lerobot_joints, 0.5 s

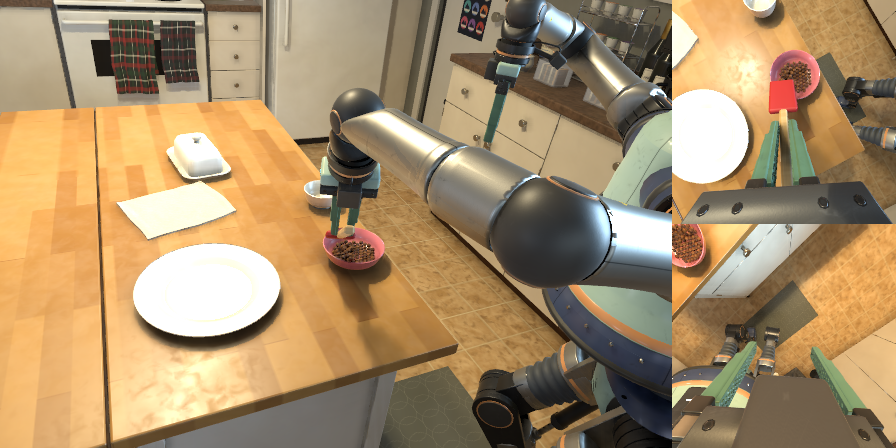R joints 117 54 -86 119 -63 104 -111, 332 -211 1083, 0 0 -100, 0 -100 0, 80. L joints 114 45 -110 91 -63 70 -28, 505 177 1005, 12 -32 -94, -93 -36 1, 13. Torso joints 317. Camera 309 796 1427, 27 -80 -54, -92 -37 9
{"right_j1.pos": 117.1, "right_j2.pos": 54.3, "right_j3.pos": -85.8, "right_j4.pos": 119.0, "right_j5.pos": -62.8, "right_j6.pos": 104.4, "right_j7.pos": -111.1, "right_grip.pos": 100, "left_j1.pos": 114.2, "left_j2.pos": 45.1, "left_j3.pos": -110.4, "left_j4.pos": 90.9, "left_j5.pos": -63.4, "left_j6.pos": 69.6, "left_j7.pos": -28.2, "left_grip.pos": 16, "t1.pos": 316.7}

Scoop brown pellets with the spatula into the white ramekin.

{"right_j1.pos": 117.1, "right_j2.pos": 54.4, "right_j3.pos": -85.8, "right_j4.pos": 119.1, "right_j5.pos": -62.8, "right_j6.pos": 104.3, "right_j7.pos": -111.1, "right_grip.pos": 100, "left_j1.pos": 111.6, "left_j2.pos": 34.2, "left_j3.pos": -108.7, "left_j4.pos": 77.0, "left_j5.pos": -60.2, "left_j6.pos": 79.5, "left_j7.pos": -50.4, "left_grip.pos": 0, "t1.pos": 317.2}
